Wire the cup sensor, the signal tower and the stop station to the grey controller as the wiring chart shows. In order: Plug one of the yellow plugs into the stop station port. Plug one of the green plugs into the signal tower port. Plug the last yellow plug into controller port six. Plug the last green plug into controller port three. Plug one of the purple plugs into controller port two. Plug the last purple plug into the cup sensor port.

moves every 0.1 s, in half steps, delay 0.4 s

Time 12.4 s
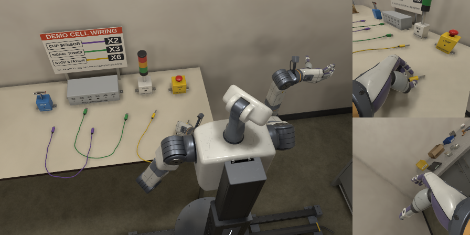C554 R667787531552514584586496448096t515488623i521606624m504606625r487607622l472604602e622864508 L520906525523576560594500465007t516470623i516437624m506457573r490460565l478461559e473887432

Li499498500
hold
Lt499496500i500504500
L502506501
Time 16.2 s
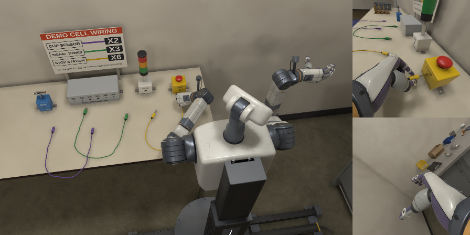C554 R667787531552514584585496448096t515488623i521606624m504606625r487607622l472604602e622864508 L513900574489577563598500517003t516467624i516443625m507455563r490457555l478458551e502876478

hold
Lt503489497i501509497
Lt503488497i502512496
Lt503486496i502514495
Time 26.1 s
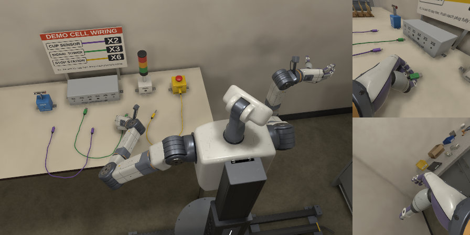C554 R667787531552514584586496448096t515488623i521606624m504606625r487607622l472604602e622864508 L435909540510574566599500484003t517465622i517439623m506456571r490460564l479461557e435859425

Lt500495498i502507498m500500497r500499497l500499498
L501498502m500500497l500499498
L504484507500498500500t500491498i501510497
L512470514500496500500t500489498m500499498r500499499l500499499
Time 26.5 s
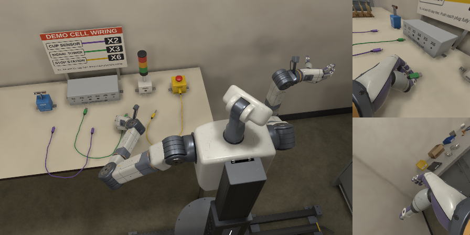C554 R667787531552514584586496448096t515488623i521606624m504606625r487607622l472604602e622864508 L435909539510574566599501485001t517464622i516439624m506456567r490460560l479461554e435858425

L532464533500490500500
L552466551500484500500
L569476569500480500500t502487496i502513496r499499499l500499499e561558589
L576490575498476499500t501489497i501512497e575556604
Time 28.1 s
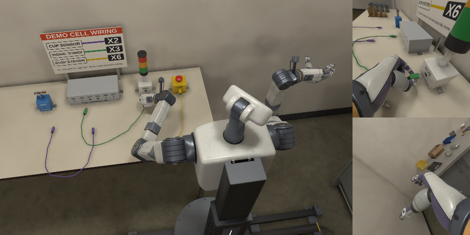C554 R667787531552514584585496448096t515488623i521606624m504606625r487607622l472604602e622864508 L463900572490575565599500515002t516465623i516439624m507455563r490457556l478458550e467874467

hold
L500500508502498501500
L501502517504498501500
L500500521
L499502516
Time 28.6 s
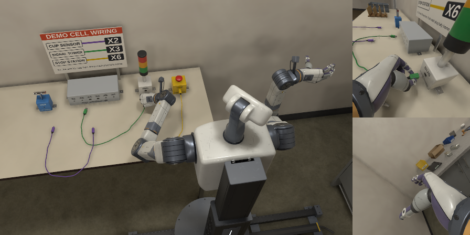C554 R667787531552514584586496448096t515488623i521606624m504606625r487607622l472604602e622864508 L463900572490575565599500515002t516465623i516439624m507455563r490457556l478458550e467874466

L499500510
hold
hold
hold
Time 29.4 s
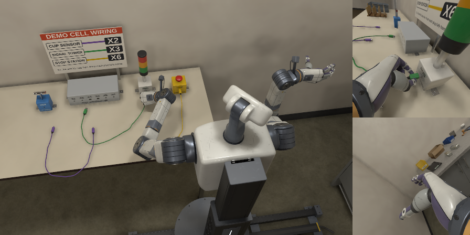C554 R667787531552514584586496448096t515488623i521606624m504606625r487607622l472604602e622864508 L463900576489574566599500516002t515465623i516439624m507455563r490457556l478458550e469873469

L502502521t503487496i502513496
L499502523t503484494i503517494
L499500523t504481492i504520492
L499502523t504479491i504523490
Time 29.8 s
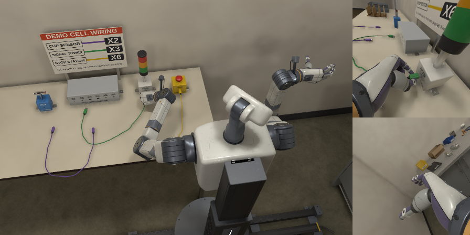C554 R667786531552514584586497448096t515488623i521606624m504606625r487607622l472604602e622864508 L463900576489574566599500516002t516464623i516439624m507455563r490457556l478458550e469873470

L501502519t504478490i504524489
L500500515t505476489i504526487
Li504526487
hold
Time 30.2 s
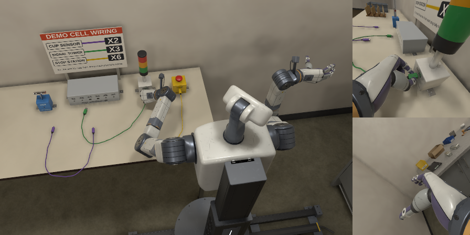C554 R667786531552514584586497448096t515488623i521606624m504606625r487607622l472604602e622864508 L463901580489574566599500517000t516461622i518441624m507455563r490457556l478458550e471872473

Lt507475488
hold
L499502504
L500500494
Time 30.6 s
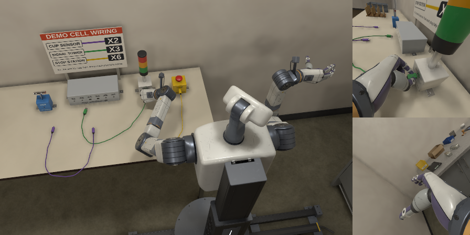C554 R667786530552514584586497448096t515488623i521606624m504606625r487607622l472604602e622864508 L463900580489574566599500517000t514462622i516440624m507455563r490457556l478458550e471872473

L500500494
Lt506476489i505526488
Lt506475488
Lt506473487i505528486
hold
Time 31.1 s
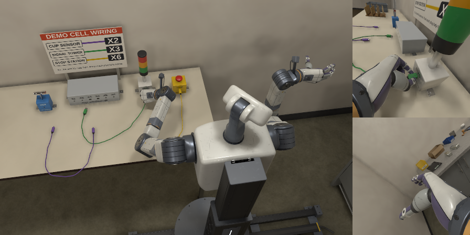C554 R667787531552515584585496448096t515488623i521606624m504606625r487607622l472604602e622864508 L463900579489574566599500516001t515463623i516439624m507455563r490457556l478458550e470872472

Lt503484494i502516494
L500500500t500499500i499502500
L499500502t499502500i499498500
Lt500504500i500496500
L501494498t500512500i500491500m500500502r500501502l500501501e494496500
L502480488t500516500i500486500m500501506r500502504l500501503e487496494
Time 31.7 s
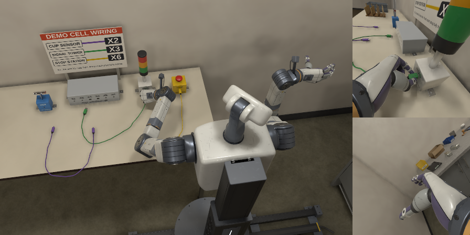C554 R667787531552514584586496448096t515488623i521606624m504606625r487607622l472604602e622864508 L463900579489574566599500516002t516464623i516438625m507455563r490457556l478458550e470872472

L504466474500502500500t499512501i499492501m500502507r500503505l501502506e480500482
L508462459500506500500i499497500m500501507r500501506l500501504e472506467
L513460441500514500500m500500505l500500502e461508451
L519458422500522500500m500499504r500500504l500500502e450506431
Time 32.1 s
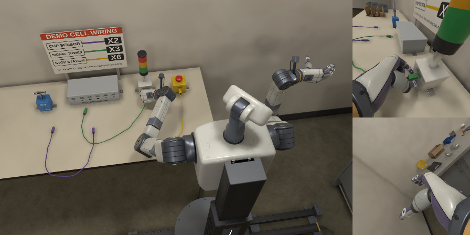C554 R667787531552514584586496448096t515488623i521606624m504606625r487607622l472604602e622864508 L463898578489574566599500516018t516475624i516429625m507456565r490458558l478459552e469872472

L524458413500528500500r500500502e443500420
L525466418500532500500r500500502e441492420
L524484426498536499500l501500502e441486420
L524506434498540499500
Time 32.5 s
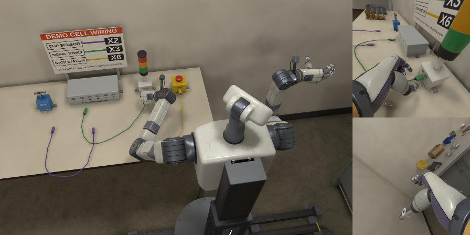C554 R667787531552514584586496448096t515488623i521606624m504606625r487607622l472604602e622864508 L466890567495574567600500507025t515481624i515426625m507457573r490460564l478460556e461873462

L525528437498540499500
L523544436500536500500l500501501
L520546441501530498500
L516538455501520498500e470476447
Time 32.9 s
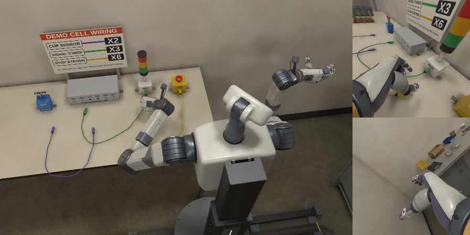C554 R667787531552514584586496448096t515488623i521606624m504606625r487607622l472604602e622864508 L471886551512574566598500482025t515481624i515426625m507456574r490460566l479460559e449870445

L511524472500512500500e480482471
Le491490487
L501502498
hold
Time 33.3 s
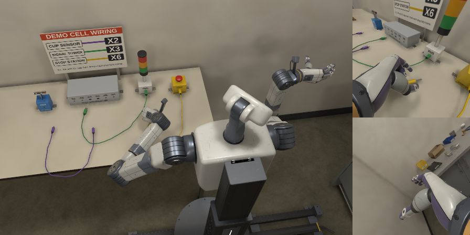C554 R667786531552514584586497448096t515488623i521606624m504606625r487607622l472604602e622864508 L476895539526574562593500462025t515481624i515426625m507456574r490460566l478461560e442866430

hold
L493512508t500495500i500504500
L487524517
L482534524t500495500i500504500
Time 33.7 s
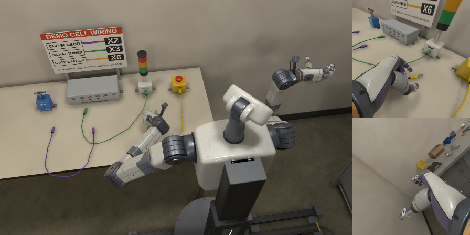C554 R667787531552514584585497448096t515488623i521606624m504606625r487607622l472604602e622864508 L477896537527574561592500460025t515481624i515426625m507456574r490460566l478461560e441865429

L482538524
L488536517t501488498i501511498m500500498r500500498l501500498
L493530508t500496499i500504499m499500500r500501500l501500500
L497526503t501488497i502511497m500500498r500500498l500499498
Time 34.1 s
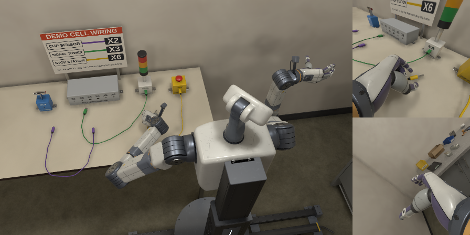C554 R667787531552514584586496448096t515488623i521606624m504606625r487607622l472604602e622864508 L475900540527574561592500460019t515477624i515429625m507456574r490460566l478461560e442866430

L498522499t499505501i499496501m500500502r500500501l500500501
L500514500i499495502
Lm500500502
L500504500498500499500t499506501
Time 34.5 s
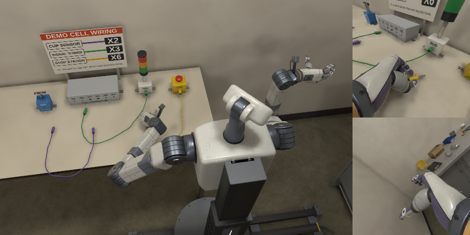C554 R667787531552514584586496448096t515488623i521606624m504606625r487607622l472604602e622864508 L473907543527574561592500460007t516469623i516437624m506456573r490460565l479461559e444868430

L500504500i500498500
Lt499505500
Li499497500
Lt498496500i499503500
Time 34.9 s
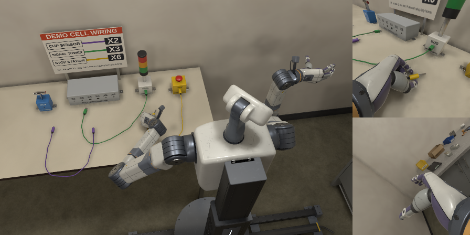C554 R667787531552514584586497448096t515488623i521606624m504606625r487607622l472604602e622864508 L473908543527574561592500460013t516473624i515433625m506456574r490460566l479461560e444868430

L500506500t499496500
L500506500
L500504500t499496500i500504500
Li500504500
Lt499496500i500505500
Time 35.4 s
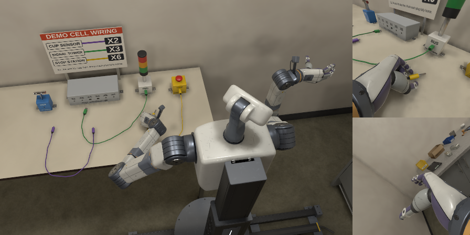C554 R667787531552514584586497448096t515488623i521606624m504606625r487607622l472604602e622864508 L473908543527574561592500460013t516473624i515434625m506456575r490460566l479461560e444868430

Lt499496500i500505500
Lt499496500i500505500
L500496500t499496500i501506500
L498480499498498499500t499500500i500502500
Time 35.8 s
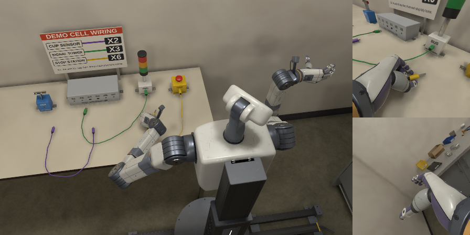C554 R667787531552514584586497448096t515488623i521606624m504606625r487607622l472604602e622864508 L473908543527575561592500460007t516469624i515437625m506456575r490460566l479461560e444868430

L496456501500494500500t500493498i501508497m500500499r500500499l500500499e487488509
L491432502500490500500t502488496i502511495m500500497r500500497l501500497
L476434503500486500500t501490497i501508497
L454448507500482500500t501489497i501510497m500500497r500500497l501499497
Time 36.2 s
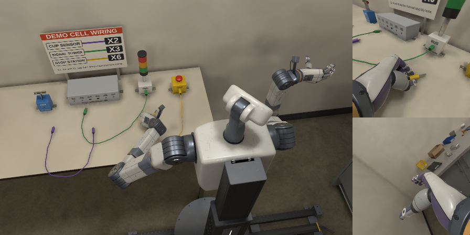C554 R667787531552514584586496448096t515488623i521606624m504606625r487607622l472604602e622864508 L473907543527575561592499461004t515467625i516440626m506456575r490460566l479461560e444868430

L429468512498478499500t501490497i501509497m500500497r500500497l501500497
L410486515498474499500m500500497l500500498e486484511
L397494515500472500500m500500497r500500497l500500498e486484511
L393498516499472502500m500500497l500500498e488486511
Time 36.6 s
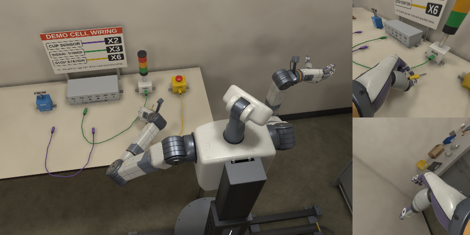C554 R667787531552514584586497448096t515488623i521606624m504606625r487607622l472604602e622864508 L467894544520575563595500470002t515466624i516441625m507456572r490460563l479461556e441865433

L395498516498474501500m500500497r500499497l500499498e493490515
L394498518498474499500i502510497m500500497l500499498e496492520
L401506516500472500500i501509497m500500497e499498523
L412520513499474502500i502510497m500500497r500499499l500499499e507504525
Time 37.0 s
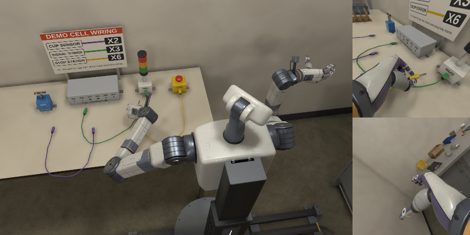C554 R667787531552514584586496448096t515488623i521606624m504606625r487607622l472604602e622864508 L447892547508575565599499488002t515466624i516441625m507456568r490460559l479461554e439862435

L429532514499476502500t502488496i502512496m500499498e513510527
L450538514500482500500t502490497i502510497r499499499l500499499
L472530517500488500500t502488496i502512496r499499499
L487516521t501486495i502514495
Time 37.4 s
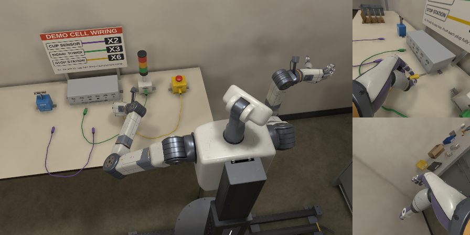C554 R667787531552514584586496448096t515488623i521606624m504606625r487607622l472604602e622864508 L428893550498576565600499505002t515466624i516441625m507456565r490459557l479460552e438861438

L496504522t501488496i501513496r500499499
L498502512t501492498i501510497r500499499
hold
hold
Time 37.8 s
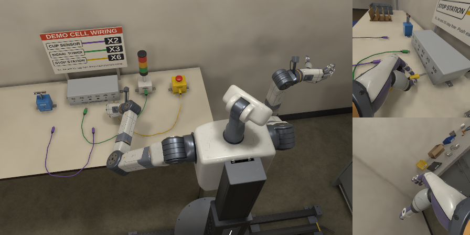C554 R667787531552514584585496448096t515488623i521606624m504606625r487607622l472604602e622864508 L418900554490576564599499516002t516465624i516441625m507455563r490458556l478458551e442864445

Lt501491497
hold
L501500504496502501500
L500498506492506500500
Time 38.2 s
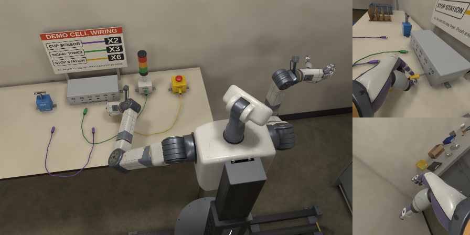C554 R667787531552514584585496448096t515488623i521606624m504606625r487607622l472604602e622864508 L418900556490576564599499516003t516466624i516441626m507455563r490457556l478458551e443864446

L499498510492506498500
L497498511496504499500
L500500508498502499500
hold
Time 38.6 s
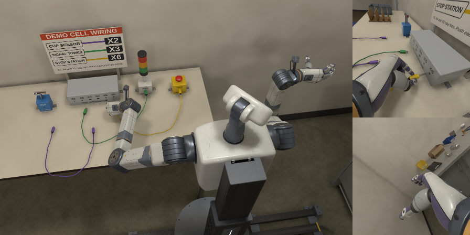C554 R667787531552514584585496448096t515488623i521606624m504606625r487607622l472604602e622864508 L418900557491578562599500514003t516466624i516441626m507455563r490457556l478458551e443864447

L500500500
hold
hold
L498500506
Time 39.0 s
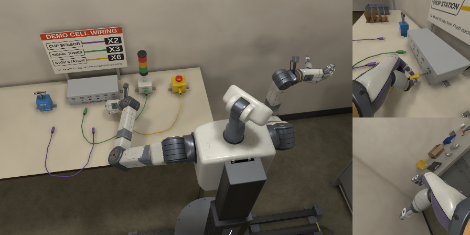C554 R667787531552514584586496448096t515488623i521606624m504606625r487607622l472604602e622864508 L418900558493579561599499512003t516466624i516441626m507455563r490457556l478458551e443863449

L497500511
L497500516
L497500516
L498500514
L498500512
L500498508
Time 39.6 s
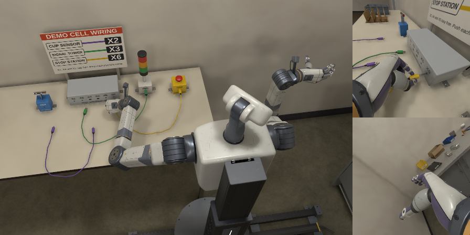C554 R667787531552514584586496448096t515488623i521606624m504606625r487607622l472604602e622864508 L418900560493579561599499512003t516466624i516441626m507455563r490457556l478458551e443863451

L500500506t501490497
Lt501488497i502513496
Lt502486496i503515495
Lt502484495i503517494
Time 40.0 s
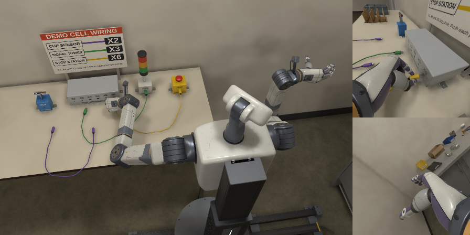C554 R667787531552514584586497448096t515488623i521606624m504606625r487607622l472604602e622864508 L417900562493579561599499513003t516466624i516441626m507455563r490457556l478458551e444863453

Lt501492497i501508497
L500502500t500501500i499500500
L500504500t500503500i500498500
L501504498504498501500t500504500i499496500
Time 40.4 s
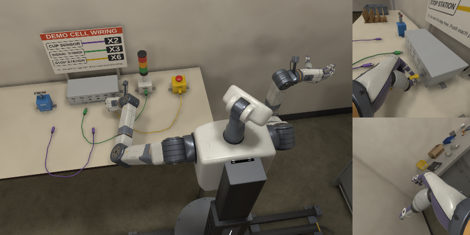C554 R667786531552514584586497448096t515488623i521606624m504606625r487607622l472604602e622864508 L417900562493579561599500513002t515465624i516442626m507455563r490457556l478458551e444863453

L502504499506496502500t500506500i499493500m500500502r500501502l500501501
L502504499508498502500i499494500m500501506r500502506l501502505
L502502499506498502500t500502500m500501504r500502506l500501504
Lm500503505r500502504l501502504
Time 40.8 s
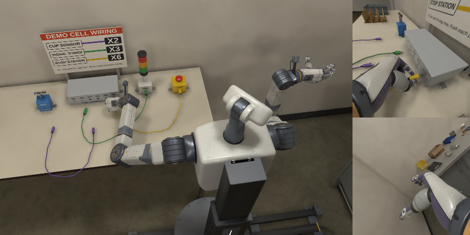C554 R667787531552514584585496448096t515488623i521606624m504606625r487607622l472604602e622864508 L417900562493579561599500513005t515468624i516440626m507455563r490457556l478458551e445863453

Li500501499m499501504r500500504l500501504
Lm499501504l501501504
Lr500500502
Lt500496500i500504500m500499503r500500502
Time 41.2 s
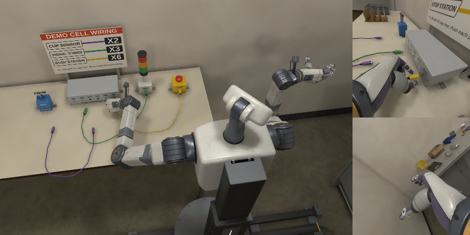C554 R667787531552514584586496448096t515488623i521606624m504606625r487607622l472604602e622864508 L418901562491576564599500514013t515473624i515433626m507456568r490459561l478460555e445865452

L499500498
Lt500496500
Lt500496500i501504500
L499500502i501504500
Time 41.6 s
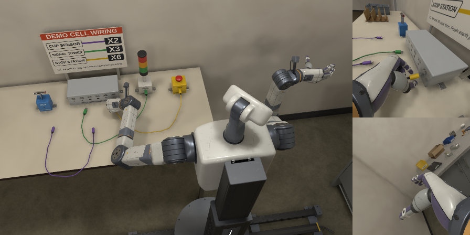C554 R667787531552514584586496448096t515488623i521606624m504606625r487607622l472604602e622864508 L418901562490576564599500515011t515472624i515434625m506458572r490460565l479461559e445865452

Lt500496500i501504500
Lt500495499i500504499
Lt502483494i502516494m500500498r500500498l500499498
Lt504472488i505527487m500500497r500500497l501500497
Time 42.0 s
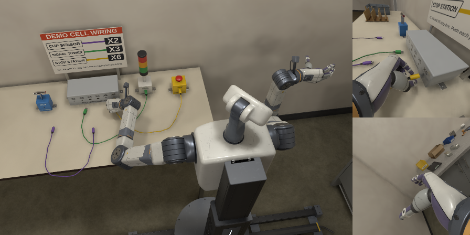C554 R667787531552514584586496448096t515488623i521606624m504606625r487607622l472604602e622864508 L417901562490576564599500515005t515467624i516439625m506457574r490460566l479461559e445865452

Lt504469485i506530484m500500497l501500497
L499500502t504468485i506531484m500500497r500500497l501500497
L499502510t504469485m500500497r500500497
L499502518m500500497l500500498
L499502525m500500497r500500497l500500498
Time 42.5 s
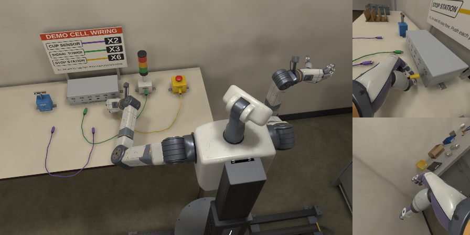C554 R667787531552514584586496448096t515488623i521606624m504606625r487607622l472604602e622864508 L417901562490576564599500515001t515465624i516441625m506456572r490460564l479461557e445865452

L498504529
L498504529t506469485m500500497r500499497l500499498
L497506530e505494525
L498506533t508469486m500500497l500499499
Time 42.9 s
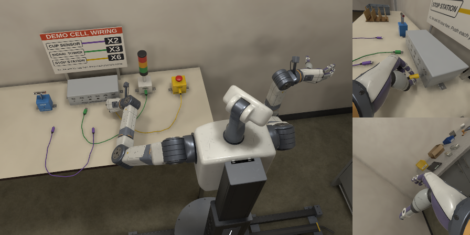C554 R667786530552514584586497448096t515488623i521606624m504606625r487607622l472604602e622864508 L417901563490576564599500515001t514464624i516441625m506456568r490460560l479461554e446865454

L496508534m500499498r500499499l500499499
hold
hold
Lm500500499r499499499l500499500
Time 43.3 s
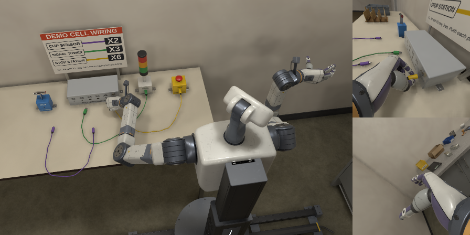C554 R667786530552514584586497448096t515488623i521606624m504606625r487607622l472604602e622864508 L417900565490576564599501515001t510464623i516441625m506456565r490459557l479460552e447864457

hold
hold
L501504504
L501502496
L501502496
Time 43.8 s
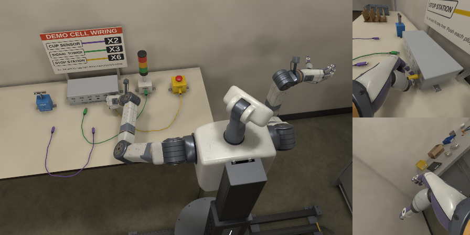C554 R667786530552514584586497448096t515488623i521606624m504606625r487607622l472604602e622864508 L416900568490576564599501515001t510464623i516442625m507455563r490458556l478458551e447864458

hold
hold
Lt505475490i504524489r500499499l500500499
Li504525489
Lt502487496i502513496l501500500
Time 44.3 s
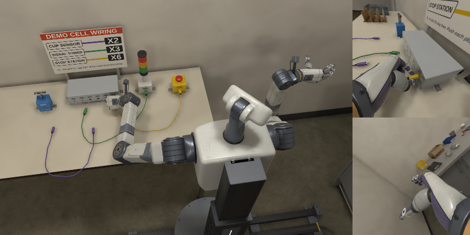C554 R667787531552514584585496448096t515488623i521606624m504606625r487607622l472604602e622864508 L417900567490576564599500515001t512465624i517442625m507455563r490458556l478458551e447864457

L499502502t500499500i501500500r500501501l500500501
Lt500502500i500498500
Lt500503500i500496500
L501494496t501509500i499491500m500500502r500501502l500500501
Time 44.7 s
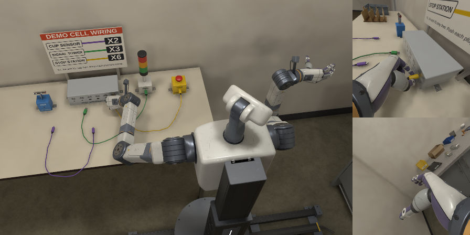C554 R667787531552514584585496448096t515488623i521606624m504606625r487607622l472604602e622864508 L417900567490576564599500515002t512465624i516442625m507455563r490457556l478458550e447864457

L502478486t502509500i499490500m500503504r500500504l501503503
L509464476500502500500t502506500i499495500m500501509r500501503l501501503
L524460468500504500500m500501507r500503504l501502505
L546458459502508501500t501500500m500499506r500501505l501501504e476492455
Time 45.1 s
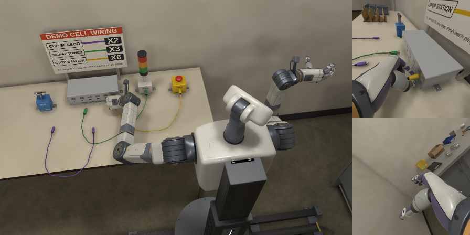C554 R667787531552514584585496448096t515488623i521606624m504606625r487607622l472604602e622864508 L417901567490576564599500515007t512468624i516438625m507455563r490458557l477458551e447864457

L567458451502512499500m500500502l501501504e476490449
L583460454501516498500m500500502r500499503e482494455
L591468467501518498500m500500502r500500502e493500469
L599480484502520501500l500500501e503508489
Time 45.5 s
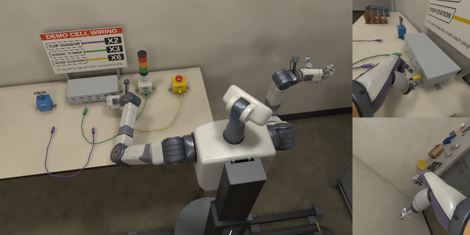C554 R667786531552514584586496448096t515488623i521606624m504606625r487607622l472604602e622864508 L420894562492576564599500513017t514476624i515431625m507457571r490460562l478461556e443863450

L604490502502522501500e513514504
L611496513502524499500e522520517
L612498517502524499500e529522523
L611502521500524500500e531524528
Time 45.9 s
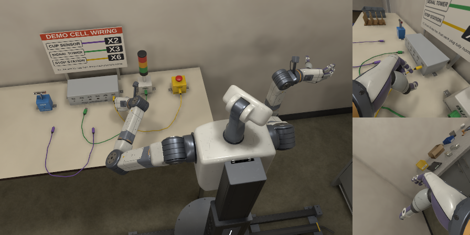C554 R667786531552514584586497448096t515488623i521606624m504606625r487607622l472604602e622864508 L438886553499575566600500502016t515476624i515431625m507457574r490460566l479461559e441863443

L607500526501524498500e534522533
L600498536502522499500e537520543
L591498552502522499500e541514552
L576496567502518501500e542508561
